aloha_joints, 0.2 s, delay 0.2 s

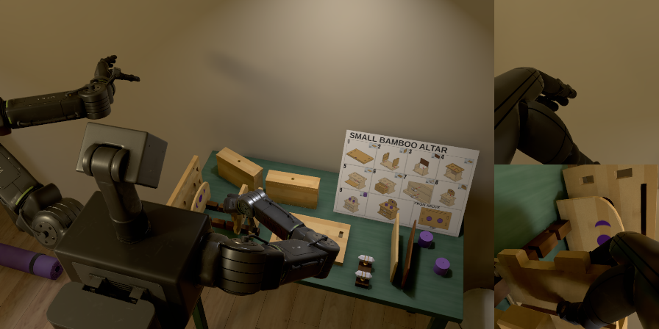R joints 44 29 -74 86 52 -34 -54, 537 -17 99, 57 0 -82, -9 99 -6, 13, tips 13 25 104, 18 50 105, 3 51 105, -10 50 102, -23 54 92. L joints 154 62 -133 131 40 -75 152, 539 273 620, 86 -27 -43, -41 -87 -28, 81, tips 13 10 103, 18 -89 104, 3 -89 105, -11 -90 102, -24 -88 86. Torso joints 846. Base. Camera -416 -428 1342, 66 25 -70, 30 -95 -6
[2.689, 1.075, -2.326, 2.278, 0.692, -1.305, 2.656, 1.00, 0.013, 0.010, 0.103, 0.018, -0.089, 0.104, 0.003, -0.089, 0.105, -0.011, -0.090, 0.102, -0.024, -0.088, 0.086, 0.768, 0.500, -1.285, 1.505, 0.907, -0.586, -0.940, 0.16, 0.013, 0.025, 0.104, 0.018, 0.050, 0.105, 0.003, 0.051, 0.105, -0.010, 0.050, 0.102, -0.023, 0.054, 0.092, 0.846, 0.000, 0.000, 0.000]

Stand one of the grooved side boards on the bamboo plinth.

[2.689, 1.075, -2.326, 2.278, 0.692, -1.305, 2.656, 1.00, 0.013, 0.010, 0.103, 0.018, -0.089, 0.104, 0.003, -0.089, 0.105, -0.011, -0.090, 0.102, -0.024, -0.088, 0.086, 0.768, 0.500, -1.285, 1.505, 0.907, -0.586, -0.940, 0.00, 0.013, 0.025, 0.104, 0.018, 0.048, 0.106, 0.003, 0.043, 0.105, -0.010, 0.042, 0.102, -0.024, 0.044, 0.092, 0.846, 0.000, 0.000, 0.000]
